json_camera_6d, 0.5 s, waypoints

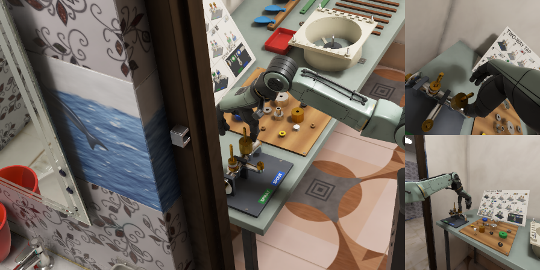R 96 -6 1808, 10 72 69, -84 -31 45, 67, tips 15 15 148, 31 100 150, 8 100 150, -13 49 80. Camera 1347, -10 -72 -68
{"arm": {"position": [0.096, -0.006, 1.808], "rotation": [-0.533, 0.621, -0.575, -0.840, -0.309, 0.446], "gripper": 0.067, "thumb": [0.015, 0.015, 0.148], "index": [0.031, 0.100, 0.150], "middle": [0.008, 0.100, 0.150], "ring": [-0.013, 0.049, 0.080]}}

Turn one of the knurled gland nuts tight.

{"arm": {"position": [0.096, 0.019, 1.783], "rotation": [-0.534, 0.621, -0.574, -0.839, -0.302, 0.453], "gripper": 0.070, "thumb": [0.022, 0.011, 0.149], "index": [0.030, 0.101, 0.150], "middle": [0.008, 0.100, 0.150], "ring": [-0.013, 0.048, 0.078]}}
